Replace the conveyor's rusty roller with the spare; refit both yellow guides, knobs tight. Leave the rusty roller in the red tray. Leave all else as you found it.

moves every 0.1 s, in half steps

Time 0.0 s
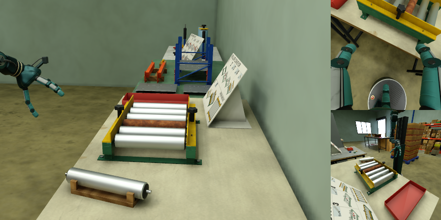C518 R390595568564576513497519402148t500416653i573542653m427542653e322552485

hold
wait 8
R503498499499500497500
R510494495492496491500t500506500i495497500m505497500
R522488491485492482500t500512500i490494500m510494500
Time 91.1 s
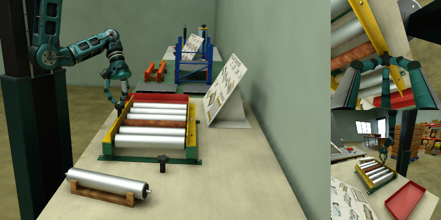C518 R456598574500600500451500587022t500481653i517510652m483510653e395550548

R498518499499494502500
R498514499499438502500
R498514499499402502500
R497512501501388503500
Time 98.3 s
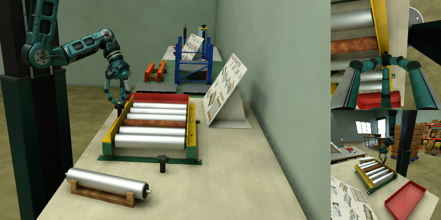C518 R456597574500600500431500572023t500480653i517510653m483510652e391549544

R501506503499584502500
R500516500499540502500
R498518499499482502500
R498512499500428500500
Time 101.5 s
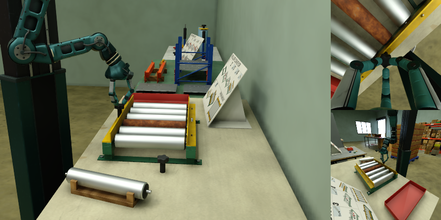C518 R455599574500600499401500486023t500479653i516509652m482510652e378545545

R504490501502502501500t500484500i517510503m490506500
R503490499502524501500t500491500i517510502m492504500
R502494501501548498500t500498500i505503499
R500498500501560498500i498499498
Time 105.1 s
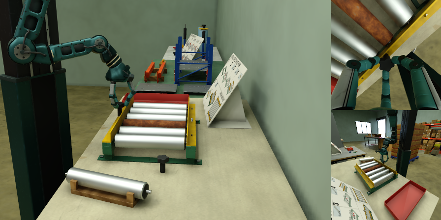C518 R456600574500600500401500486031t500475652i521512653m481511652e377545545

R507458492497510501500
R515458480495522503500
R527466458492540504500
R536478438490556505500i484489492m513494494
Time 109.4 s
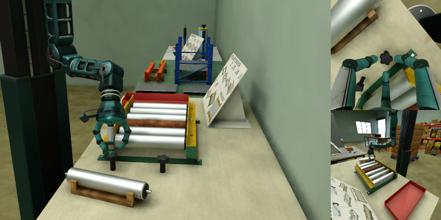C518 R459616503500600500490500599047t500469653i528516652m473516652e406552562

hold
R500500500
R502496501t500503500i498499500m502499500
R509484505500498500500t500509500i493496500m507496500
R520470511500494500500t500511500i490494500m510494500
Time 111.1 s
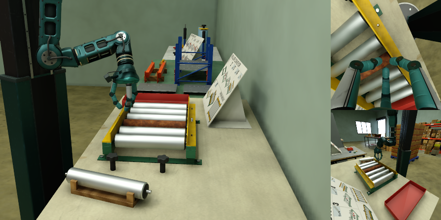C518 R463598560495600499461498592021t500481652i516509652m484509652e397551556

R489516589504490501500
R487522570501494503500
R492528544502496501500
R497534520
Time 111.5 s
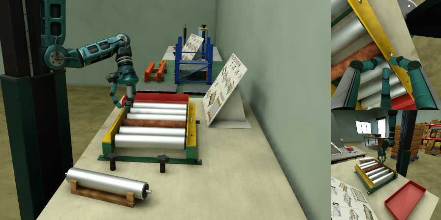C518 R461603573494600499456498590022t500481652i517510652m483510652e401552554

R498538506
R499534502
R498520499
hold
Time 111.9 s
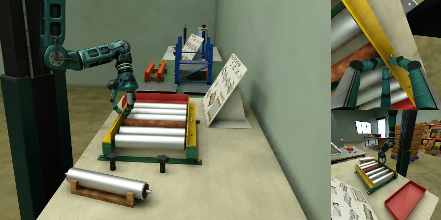C518 R461609573494600500456497590022t500481652i517510652m483510652e401552554

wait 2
Rt500505500i497498500m504498500
hold
Rt500505500i496498500m504498500
Rt500505500i496498500m504498500
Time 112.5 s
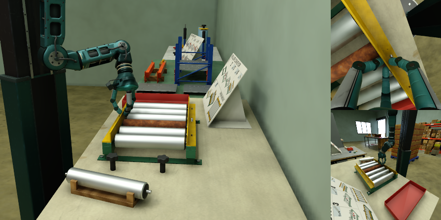C518 R461609573494600500456497590014t500486652i514508652m487508652e400552553

Rt500505500i496498500m504498500
Rt500505500i496498500m504497500
Rt500505500i501500500m504497500
Rt500505500m505497500
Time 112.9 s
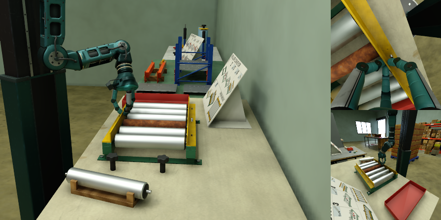C518 R461609573494600500456497590006t500491653i512507653m491505653e400552553

Rt500505500m505497500
Rt500506497i492495497m507496496
Rt500517489i477487486m521488484
Rt500525481i468481474m530482471
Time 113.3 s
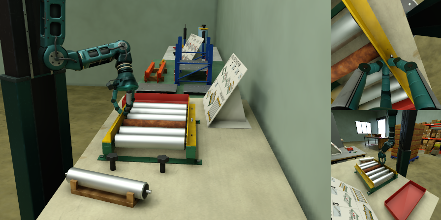C518 R461609573494600500456497590001t500493653i511506652m494504652e400552553

R500494500t500521485i473485479m526485478
R502484501i474485480m525486479
R502474501t500523484i471483476m528484475
R500470500t500521486i474485480m525486479
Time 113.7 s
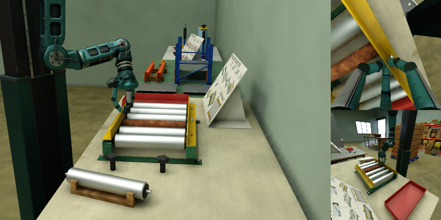C518 R461606573494600500456497590000t500494652i510506652m495503652e401552554

R492464497t500523484i471483476m528484475
R480460495t500526481i468482472m530482471
R461480497500498500500t500528479i465480468m533481467
R436516502502498501500
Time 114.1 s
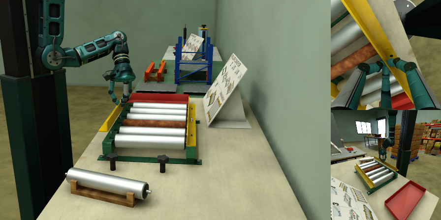C518 R457600573495600500456497590000t500494652i510506652m495503651e398551551

R425550504501498503500
R432572509499500502500
R451580509
R470576507500502500500
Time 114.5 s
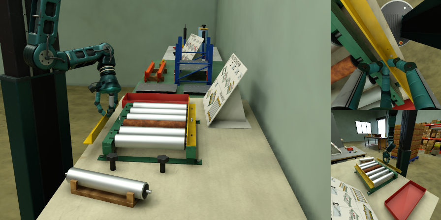C518 R443614574494600500456498590000t500494651i510506652m495503651e394549542

R486564504i466480469
R495552503
R500538500
R500524500
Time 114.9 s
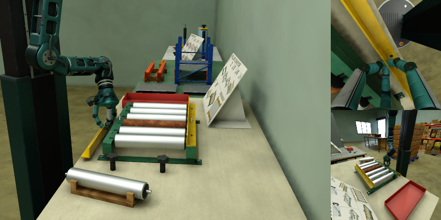C518 R441626575494600500456498590000t500494651i510506652m495503651e395550542

R500512500
hold
hold
hold
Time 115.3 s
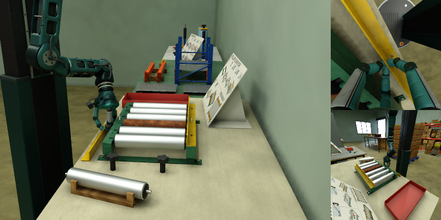C518 R441628575494600500456497590000t500494651i510506651m495503651e396550543

R500500500t500525482i469482473m530483472
Rt500510492i482490487m515491487
Rt500492499i500500498m495503498
Rt500486501i508504501m488507501
Rt500487502i508505501m488507502
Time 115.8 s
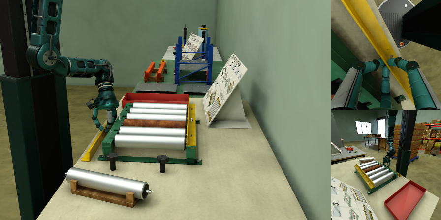C518 R441628575494600500456497590014t500484651i514508651m488507651e396550543

R500500500t500491502i508505502m490506503
Rt500497501i503502501m496502501
Ri500500501
Ri499499500
Rt500501500
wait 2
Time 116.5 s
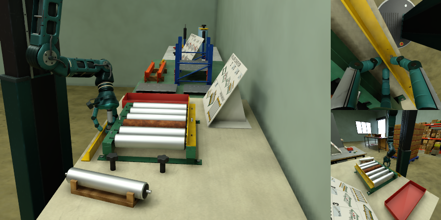C518 R441628575494600500456497590025t500480653i518510653m482510652e396550543

R500482500t500501500i499499500m501499500
R500462500
R503444499500496500500
R510434497500490500500
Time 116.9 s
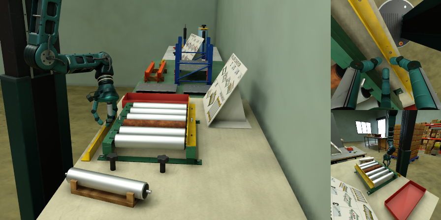C518 R441619575494600500454497589023t500481653i517510653m483510652e394549542

R525422494501478498500
R544420494499468497500
R568436493499464497500
R590458495499462496500
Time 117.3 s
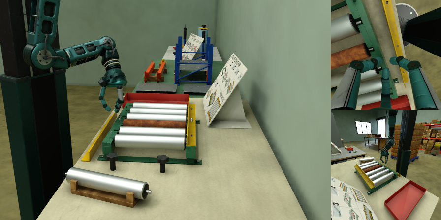C518 R453605573496600499435498576023t500481653i517510653m483510652e392549544

R603478495499464496500
R608490494499466496500
R610494493499466496500
R610496493499466496500
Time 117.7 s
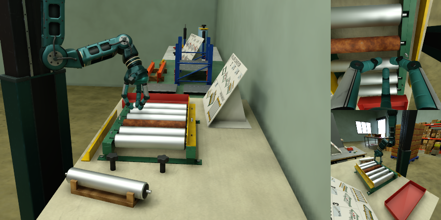C518 R475602572498600498418499557023t500481653i517510653m483510652e400552555

R608492494502464494500
R608488494502464494500
R608486494502462494500
R608488494500462494500
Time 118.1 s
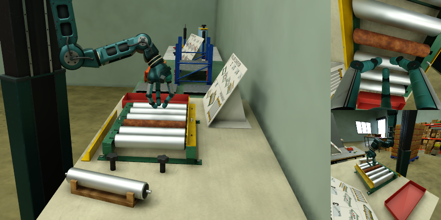C518 R498600570501600499406501533023t500481653i517510653m483510652e415552561

R608494492500464494500
R602502492500468494500
R587510493500474494500
R567516495499480496500
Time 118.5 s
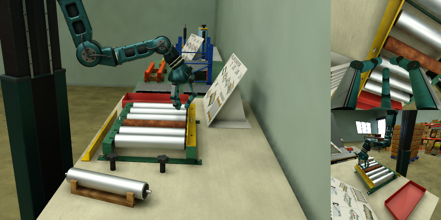C518 R518600569505600499401505512023t500481653i517510653m483510652e431550562

R540526499499486496500
R519534500
R506536502
R502532501
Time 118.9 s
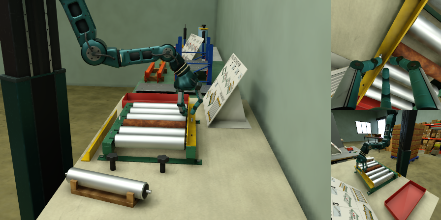C518 R523607569506600499400506508023t500481653i517510653m483510652e436548562

R498520499
R498508499500500500500
hold
hold
Rt500504500i497498500m502499500
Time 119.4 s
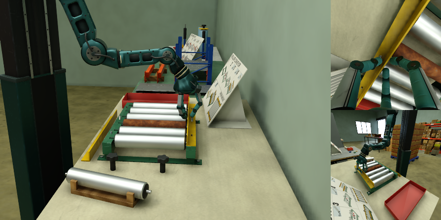C518 R523609568506600499400506507023t500481653i517510653m483510652e436548562

Rt500506500i495497500m504498500
Rt500506500i495497500m504498500
Rt500506500i495497500m504497500
Rt500501500i495497500m504497500
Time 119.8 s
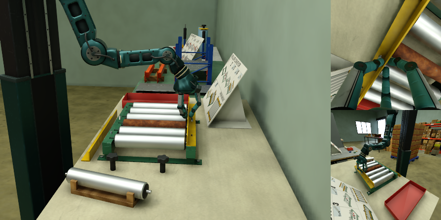C518 R523609569506600499400506508012t500487653i512507653m487508653e436548562

Rt500500499i495497499m505497500
Ri494497499m505497500
Ri499499499m505497499
Rm505497500
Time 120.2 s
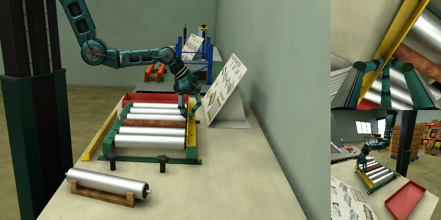C518 R522609569506600499400506508005t500486653i508504653m492505653e436548562

Rt500507497i492495495m507496496
Rt500519490i477487484m521488484
Rt500528482i467481471m532482470
R500496500t500530480i466480467m534481466
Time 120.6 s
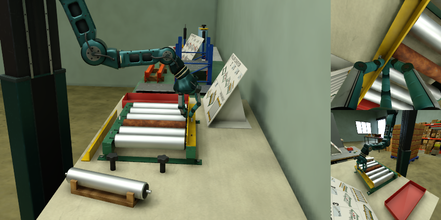C518 R522609569506600499400506508000t500488652i505503651m495503652e436548562

R500488500t500529480
R500478500
R500472500
R501468498
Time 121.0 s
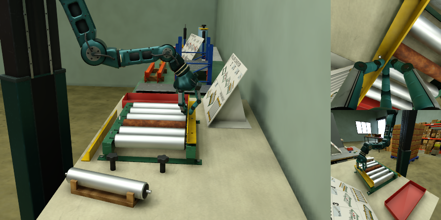C518 R522606569506600499400506508000t500489652i505503651m495503651e436548562

R494464492500502500500
R486462478500506500500
R473468455500512500500
R462474430500518500500
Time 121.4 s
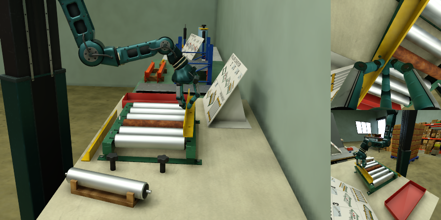C518 R520599564506600499401506512000t500489652i505503651m495503651e433549561

R466480413499524502500
R483482406499526502500
R521490414497522501500
R557498426498518499500
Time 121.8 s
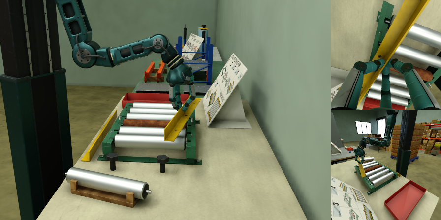C518 R516596545505600498404505529000t500489652i505503651m495503651e432549557

R584506450501512498500
R598512474501508498500
R599510489
R592502495499500497500
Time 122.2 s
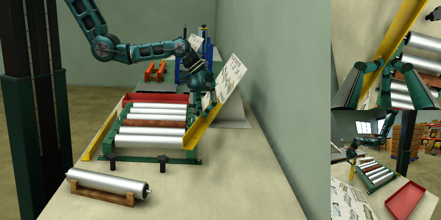C518 R536598537505600498407505535000t500489652i505503651m495503651e451542554

R573496497499496497500
R549494498
R525496500499496497500
R508496501
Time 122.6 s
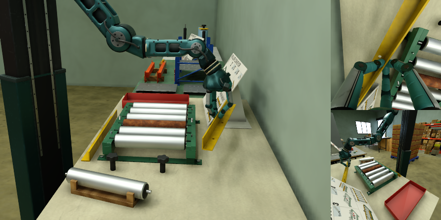C518 R547598536505600498406506533000t500489652i505503651m495503651e462534552

hold
hold
hold
R500506500e500510500
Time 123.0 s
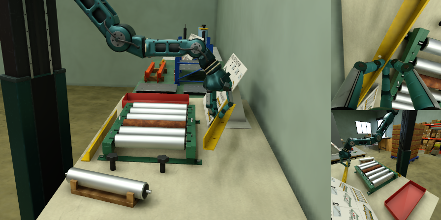C518 R547598536506600498406506533000t500489652i505503651m495503651e462534552

R500522500e500524500
R497538501e500536500
R500548500e502538501
R500544500e502540501
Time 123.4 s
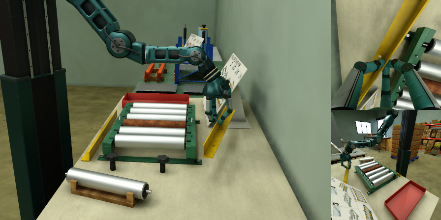C518 R547606536506600498406506533000t500489652i505503651m495503651e462541552

R500538500e500542500
R500538500e500542500
R497538501e500542500
R500532500e500540500
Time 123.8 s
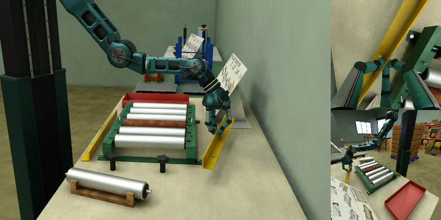C518 R547614536506600498406506533000t500489652i505503651m495503651e462549552

R500520500e498538499
hold
hold
hold
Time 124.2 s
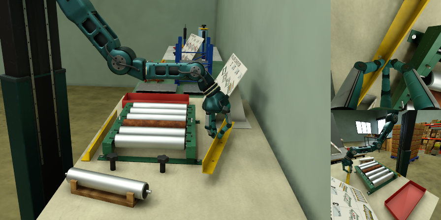C518 R547618536506600498406506533000t500489652i505503651m495503651e462554552

hold
hold
R497516501500502500500
R497532501
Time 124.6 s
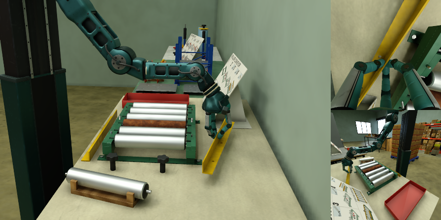C518 R547619536506600498406506533000t500489652i505503651m495503651e462554552

R497540501
R500536500
R500528500
R500516500
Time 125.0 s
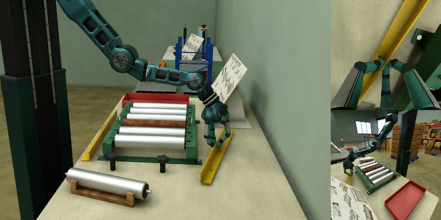C518 R547627537505600498406506533000t500489652i505503651m495503651e464552552

R500506500
hold
hold
R500502500t500522486i473484477m527485477
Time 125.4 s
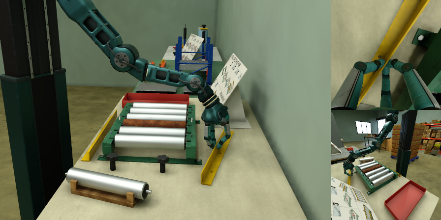C518 R547628537506600498406506533000t500489652i505503651m495503651e465552552

Rt500508496i490494494m510494494
Rt500499500i501500500m499500500
Rt500499500
R497502501t500499499i501501499m499501499
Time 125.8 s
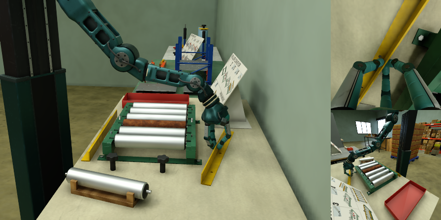C518 R547628537506600498406506533004t500486652i507504652m493504652e465552552

Rt500499499i501501499m499501499
Rt500495500i506503500m494503500
Rt500491500i509505501m491505500
Rm492505501
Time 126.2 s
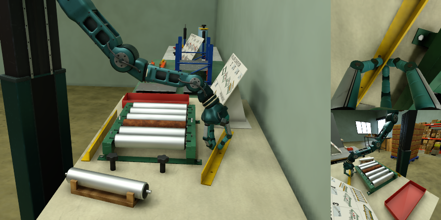C518 R547628537506600498406506533011t500482652i510506651m490506652e464552552

Rt500498500i506503501
Rt500502501
hold
hold
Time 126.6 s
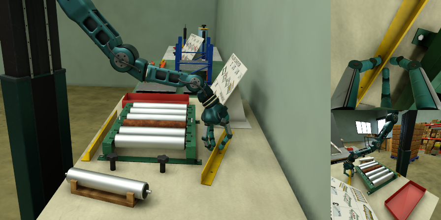C518 R547628537506600498406506533024t500479653i517510652m483510652e464552552

Rt500501500
hold
R500496500t500498500i502501500m497502500
R501484498t500492500i507504500m492504500
R500468500t500487500i512507500m488507500
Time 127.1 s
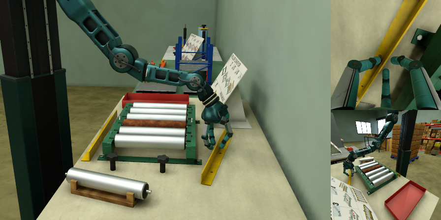C518 R547626537506600498406506533033t500475653i521512652m479512652e464552552

R497452503t500484500i515509500m485508500
R492440510501502503500t500483500i516509500m484509500
R478434522501504503500t500487500i512507500m488507500
R461430533501508503500
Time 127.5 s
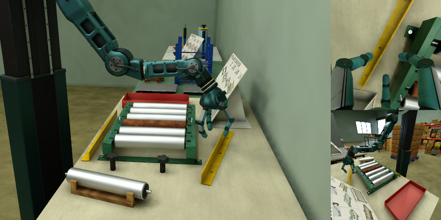C518 R544613540505600498407506535071t500456653i538522652m462522652e460556554

R439438536503510503500
R425450536505510504500
R413466532504510506500
R408474528505512504500
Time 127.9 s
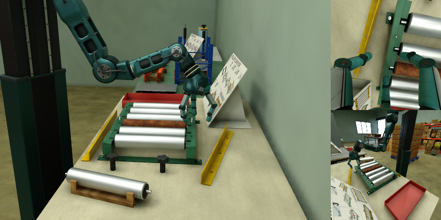C518 R527603547504600500410503542075t500454653i540523652m461523652e448563557

R406478527507512504500
R406478527507512504500
R408476528505512504500
R409476526505512504500
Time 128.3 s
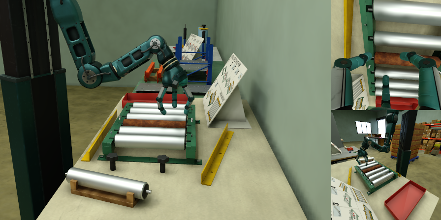C518 R508598553503600504414500550075t500454653i540523652m461523652e433569559

R411476525504510506500
R418480523504510506500
R437486517503508505500
R458492511501506503500
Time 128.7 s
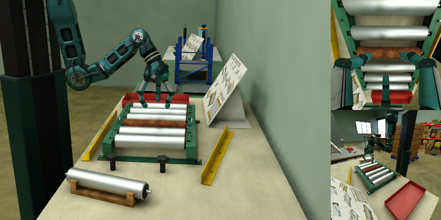C518 R492594557501600507417497556075t500454653i540523652m461523652e422571560

R479496506
hold
R500500500
hold
